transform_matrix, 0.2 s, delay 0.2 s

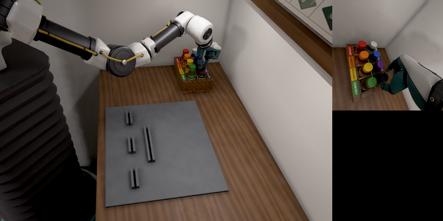R 604 -476 121, -1 2 -100, 100 -5 -1, 23, tips 15 19 124, 15 70 126, 6 45 64, -10 42 57, -22 41 51. Base. Camera -311 -866 735, 63 39 -67, 55 -84 3
matrix: 0.050 0.999 -0.009 0.604 0.999 -0.050 0.017 -0.476 0.017 -0.010 -1.000 0.121; gripper: 0.023; thumb: 0.015 0.019 0.124; index: 0.015 0.070 0.126; middle: 0.006 0.045 0.064; ring: -0.010 0.042 0.057; little: -0.022 0.041 0.051
base: 0.000 0.000 0.000

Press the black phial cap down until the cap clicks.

matrix: 0.051 0.999 -0.001 0.578 0.999 -0.051 0.000 -0.475 0.000 -0.001 -1.000 0.132; gripper: 0.022; thumb: 0.015 0.021 0.124; index: 0.015 0.074 0.126; middle: 0.006 0.043 0.073; ring: -0.010 0.041 0.064; little: -0.021 0.040 0.058
